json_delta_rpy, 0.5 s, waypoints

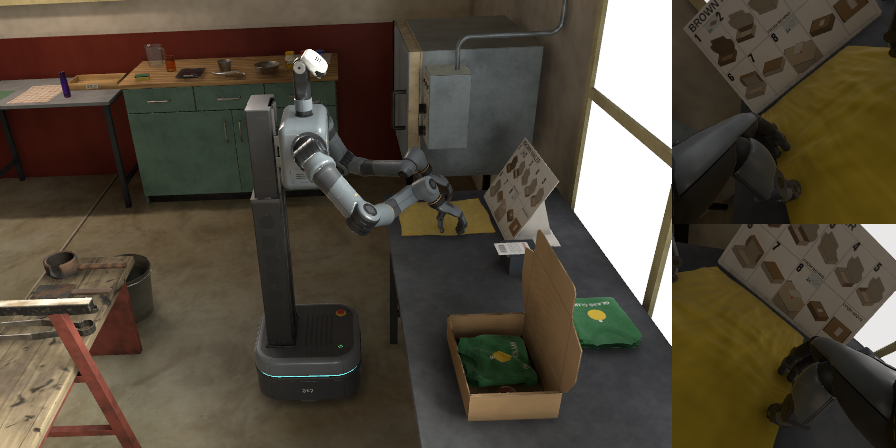R 590 -117 17, 1 1 -100, 100 4 1, 43, tips 16 16 124, 26 76 125, 6 76 124, -15 76 121. L 580 123 17, 1 0 -100, -100 -4 -1, 43, tips 16 -16 123, 26 -76 125, 6 -76 124, -15 -75 121. Base. Camera 227 -2208 1210, -3 87 -48, 100 1 -4

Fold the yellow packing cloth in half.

{"right": {"position": {"x": -0.5, "y": -0.9, "z": -4.9}, "rotation": {"roll": 0.1, "pitch": -0.4, "yaw": 0.0}, "grip": 0.28, "thumb": {"thumb_x": 1.0, "thumb_y": 7.0, "thumb_z": 0.0}, "index": {"index_x": -0.4, "index_y": -9.6, "index_z": 0.0}, "middle": {"middle_x": 0.0, "middle_y": -9.6, "middle_z": 0.0}, "ring": {"ring_x": 0.4, "ring_y": -9.6, "ring_z": 0.0}}, "left": {"position": {"x": 0.8, "y": 0.4, "z": -4.9}, "rotation": {"roll": 0.4, "pitch": -0.8, "yaw": 0.0}, "grip": 0.28, "thumb": {"thumb_x": 0.0, "thumb_y": -5.4, "thumb_z": 0.0}, "index": {"index_x": -1.5, "index_y": 11.6, "index_z": 0.0}, "middle": {"middle_x": 0.0, "middle_y": 9.7, "middle_z": 0.0}, "ring": {"ring_x": 0.4, "ring_y": 9.6, "ring_z": 0.0}}}
